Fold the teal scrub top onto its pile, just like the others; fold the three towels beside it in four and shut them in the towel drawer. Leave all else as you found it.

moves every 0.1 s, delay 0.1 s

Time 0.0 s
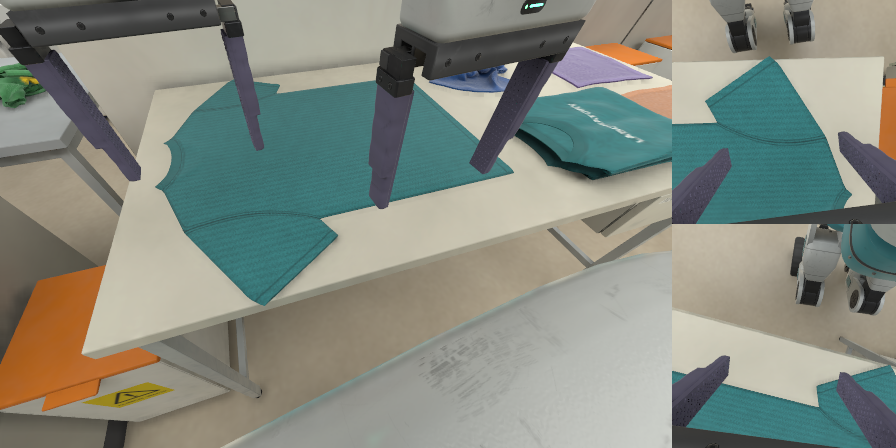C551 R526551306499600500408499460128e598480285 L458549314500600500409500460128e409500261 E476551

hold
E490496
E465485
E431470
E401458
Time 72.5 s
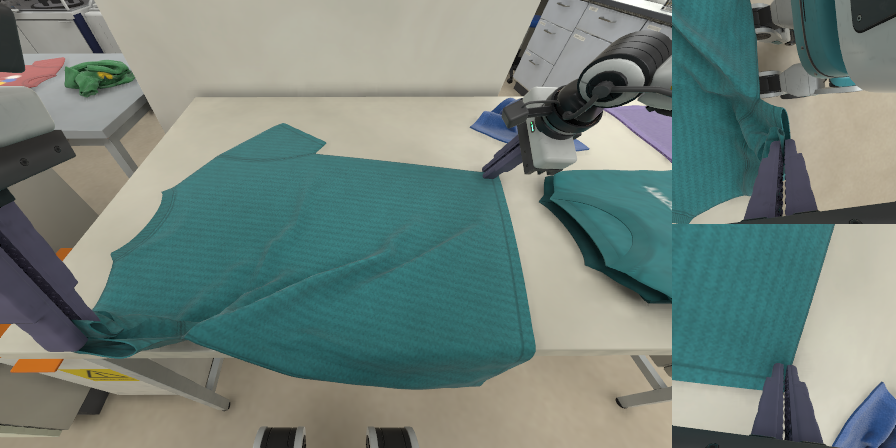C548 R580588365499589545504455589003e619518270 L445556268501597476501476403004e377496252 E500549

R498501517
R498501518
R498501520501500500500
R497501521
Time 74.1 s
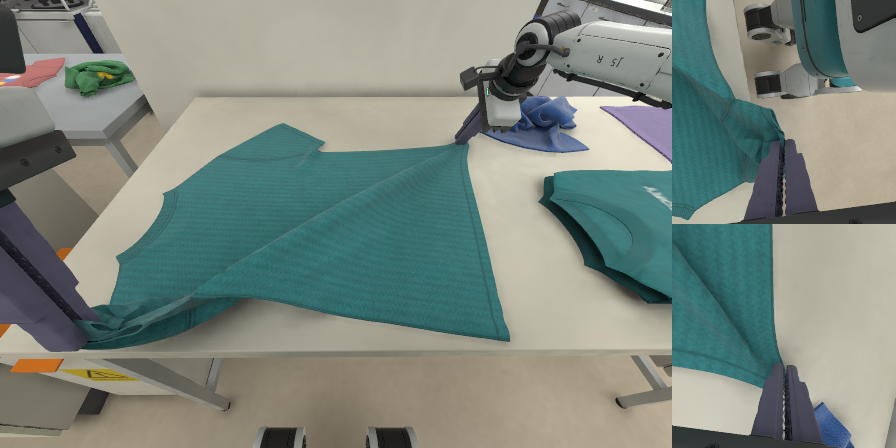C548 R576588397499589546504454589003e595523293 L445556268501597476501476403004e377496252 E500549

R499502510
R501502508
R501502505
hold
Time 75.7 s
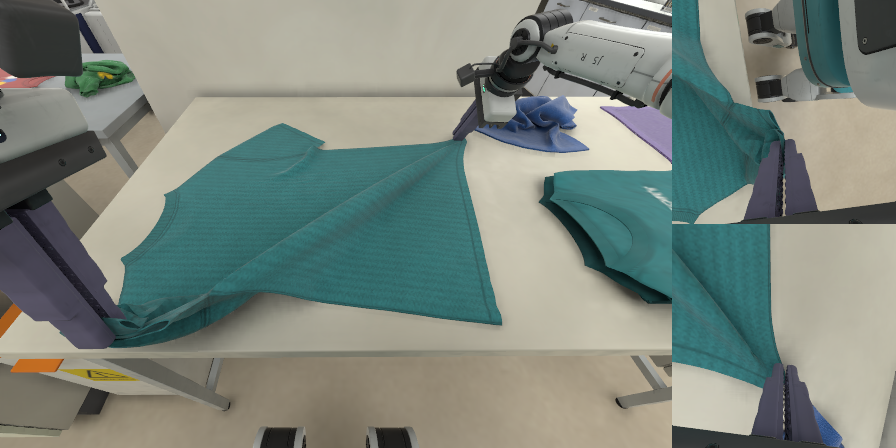C548 R576588401499588547504453588003e590525296 L451557269500597476501476403004e381493255 E500549

R513502494 L513501502
R514502493 L512501502
R515502493 L511501501
R514502492 L509501501
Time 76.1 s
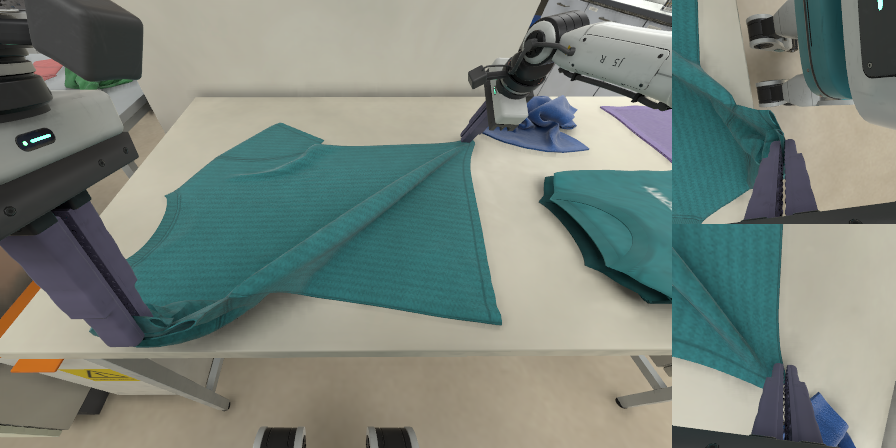C548 R580588398499588547504453588003e595525293 L456557270500597476501476403004e385490259 E500549

R514502493 L507500501
R512502494500500500500 L505500501e505495500
R509502496
R506502497
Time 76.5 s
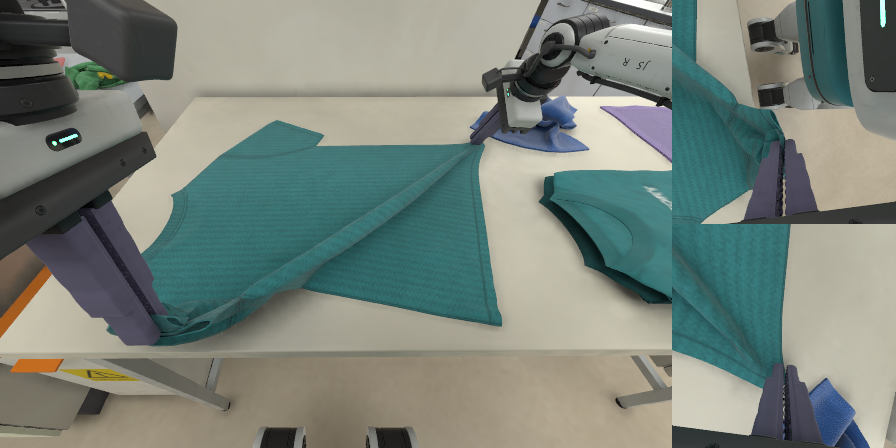C548 R585588396499588547504453588003e599524290 L459558270500597476502476403004e388488260 E500549

R504502498
hold
hold
hold
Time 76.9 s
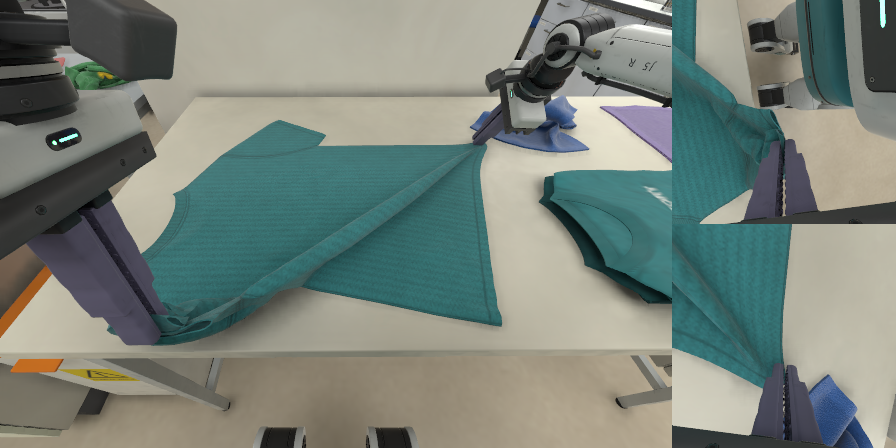C548 R586588396499588547504453588003e601524290 L459558270501597476501476403004e388488260 E500549

hold
R502501499500500500537
R502498499
R501495498499500500500
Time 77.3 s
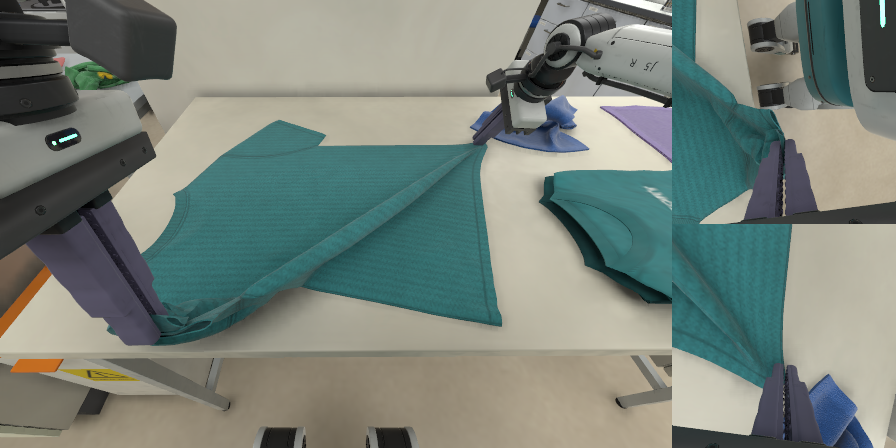C548 R586588395499588547504453588003e601524290 L459558270501597476501476403004e388488260 E500549

R500489497498500500500
R500486496
R500485495498500500500
R500485493498500500500
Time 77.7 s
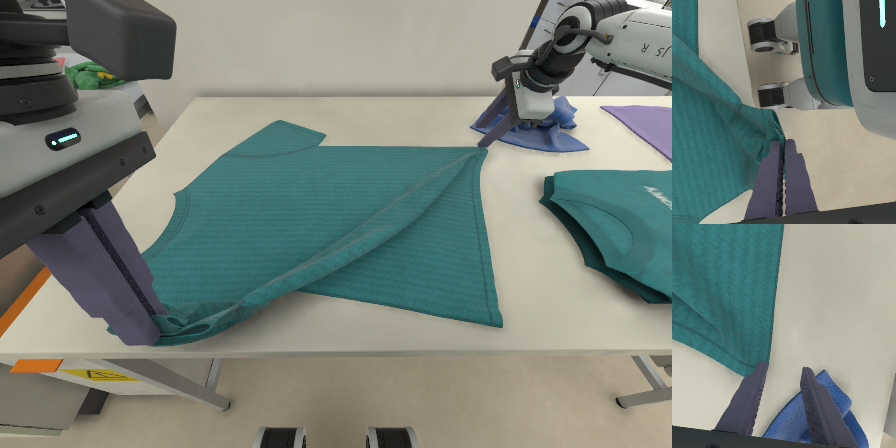C548 R586583394499589545504455589040e601522289 L458558270501597476501476403004e388488260 E500549

R499487490498500499500
R498490485497500499500
R496490478496500500500
R495491470495500500500e514486485
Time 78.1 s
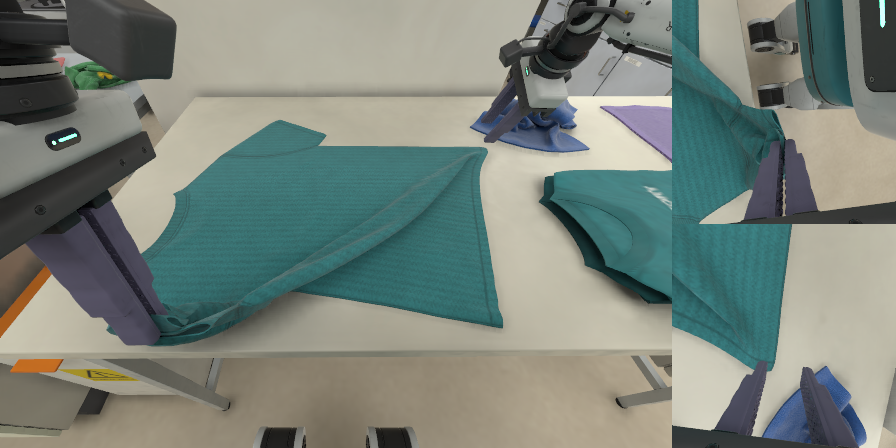C548 R586578388499591542503458591040e602519287 L458558270501597476501476403004e388488260 E500549

R493491463494500500500
R491492458494500500500
R489493454494500500500
R489493451493500500500
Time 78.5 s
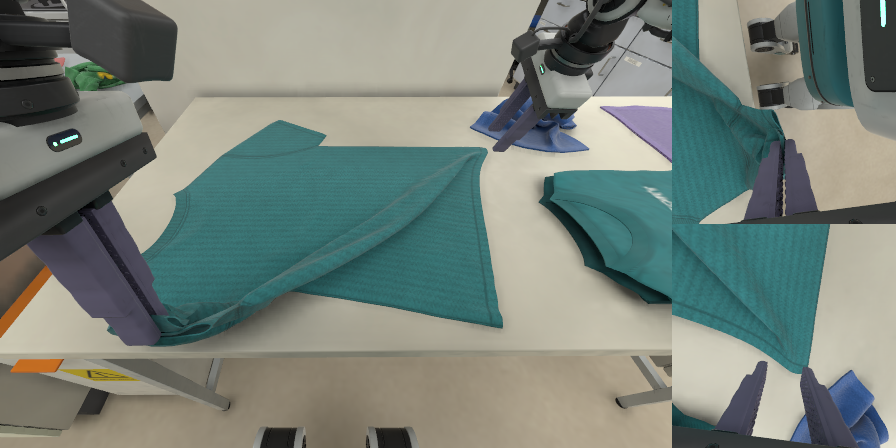C548 R582574372500594535503465594040e609513280 L458558270501597476501476403004e388488260 E500549

R488493449493500501500
R488494449493500501500
R488495450493500500500e512494481
R488496452493500500500e510495483
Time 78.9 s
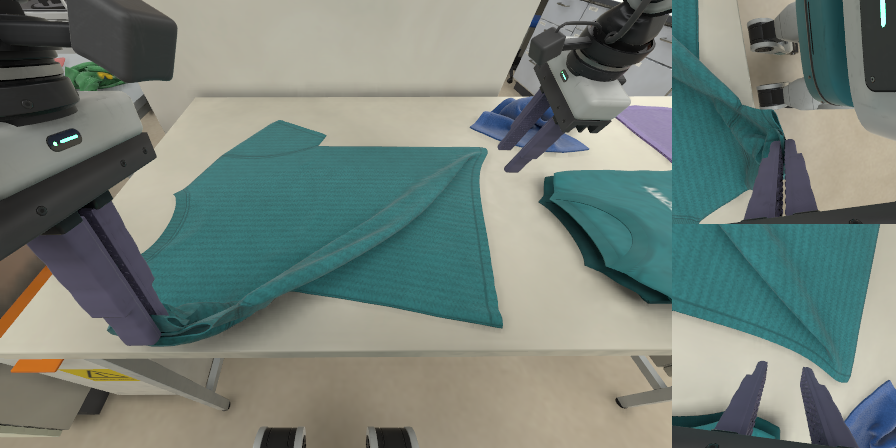C548 R577571350500596526504474596040e617511270 L458558270501597476501476403004e388488260 E500549

R488497455493500500500e508497486
R489499458493500500500
R489500461494500500500
R489502463495501501500
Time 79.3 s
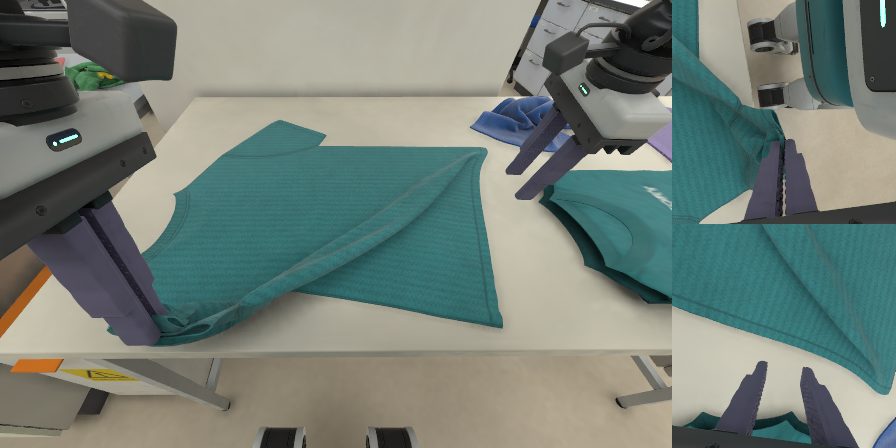C548 R572570329500599517504483598040e622510262 L458558270501597476501476403004e388488260 E500549

R489503463495501501500
R488505461495500500500
R488507461495500500500e504499491
R488508461495501500500
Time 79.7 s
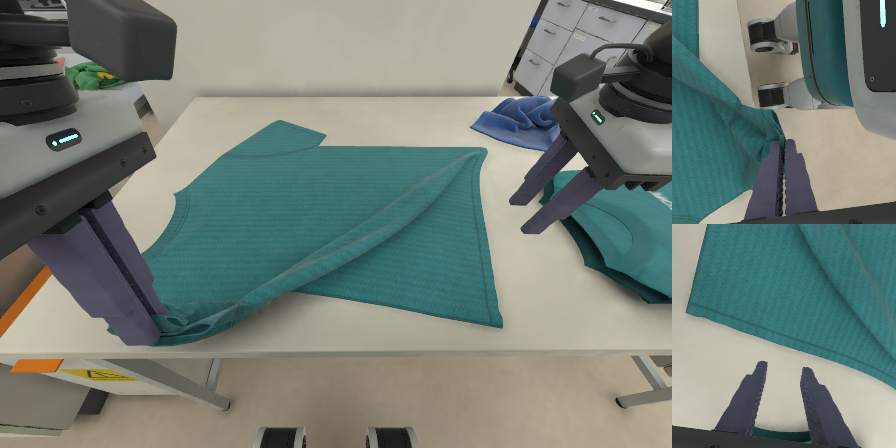C548 R567572314500599512504488599040e625511258 L458558270501597476501476403004e388488260 E500549

R488508463495501500500
R488508465495501500500
R489508467496501500500
R490508470496501501500
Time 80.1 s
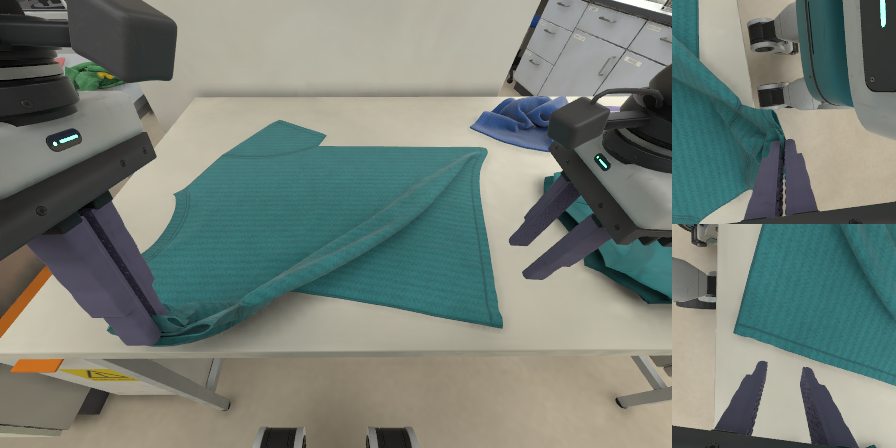C548 R562575298500600505506495600040e626512255 L458558270501597476501476403004e388488260 E500549

R492507475496500501500
R493506479497500500500
R495504485498501500500e499497499
R497503491
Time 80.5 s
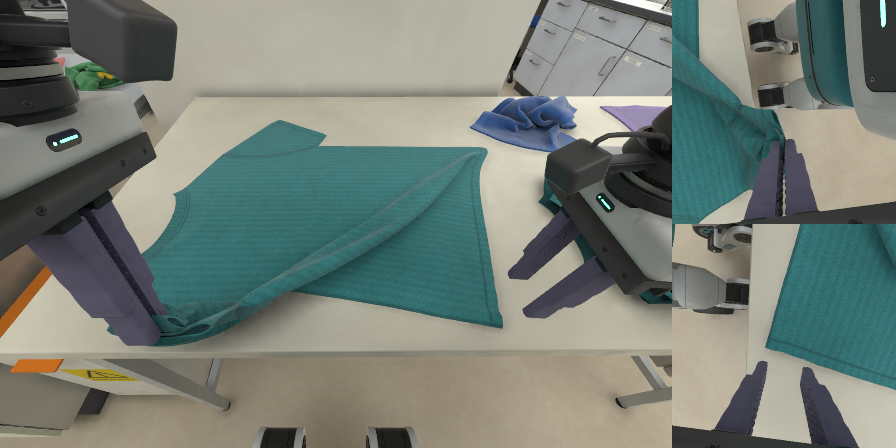C548 R559578288500600501507499600040e627512255 L458558270501597476501476403004e388488260 E500549

hold
hold
R500500500
hold
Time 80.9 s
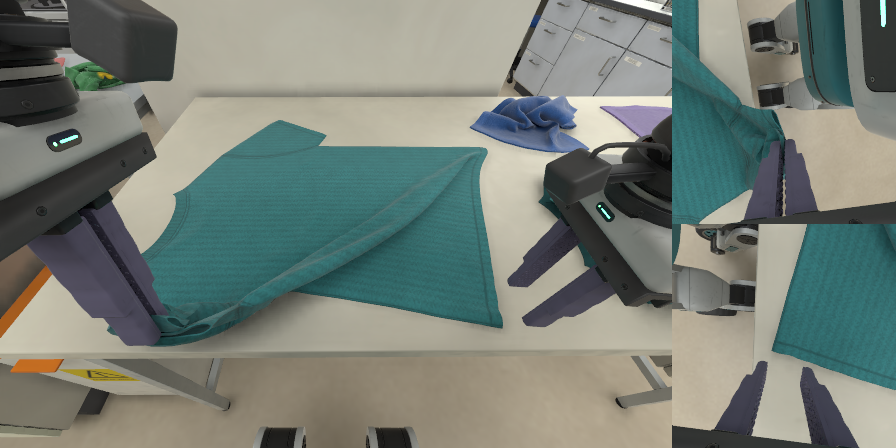C548 R558579286500600500507500600040e627512254 L458558270501597476501476403004e388488260 E500549

R499500500500500500496
R498501500
R496502499500501500500
R493504499501503500500
